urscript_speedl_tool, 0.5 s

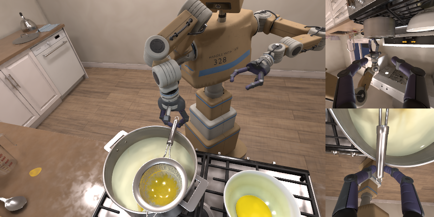R -23 523 456, 2 100 5, -97 1 24, 14, tips 0 -15 145, 0 16 146. L 255 473 602, -79 14 -60, 61 1 -79, 56, tips 0 36 146, 0 -36 147. Camera 1631, -9 69 72, 99 13 0

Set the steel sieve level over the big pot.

speedl(in_tool([0.001, 0.000, 0.000, 0.00, 0.00, 0.00]), a=5) # right
rq_move(128) # right
set_thumb([0.000, -0.066, 0.007]) # right
set_index([0.000, 0.075, 0.013]) # right
speedl(in_tool([0.000, 0.000, 0.001, 0.00, 0.00, 0.00]), a=5) # left
rq_move(142) # left
set_thumb([0.000, 0.000, 0.000]) # left
set_index([0.000, 0.000, 0.000]) # left
